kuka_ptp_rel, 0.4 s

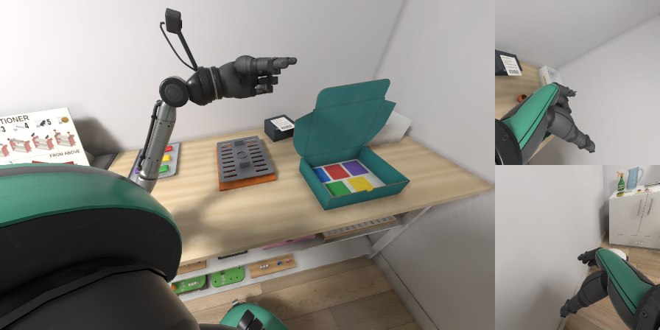R joints -10 10 1 143 131 104 -60, 354 -407 100, 65 -40 -64, -53 -85 -1, 96, tips 15 -12 123, 21 106 124, 4 106 125, -13 107 122, -28 104 102. L joints 14 41 26 134 80 -53 93, 464 220 398, 32 -94 13, -94 -30 17, 72, tips 15 12 123, 15 -106 124, 6 -44 75, -10 -40 66, -21 -39 60. Torso joints 234. Base. Head 38 36. Camera 128 53 472, 56 49 -67, 60 -79 -8

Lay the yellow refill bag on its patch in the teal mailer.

R: PTP_REL {A1 -0.04, A2 0.00, A3 -0.10, A4 0.10, A5 -0.11, A6 0.06, A7 0.01}
L: PTP_REL {A1 -2.53, A2 0.87, A3 4.79, A4 -1.16, A5 3.71, A6 -3.86, A7 -4.14}
L: GRIP(65.7)
L: SET_thumb({thumb_x 0.1, thumb_y -5.7, thumb_z 1.4})
L: SET_index({index_x -0.3, index_y 5.6, index_z 1.0})
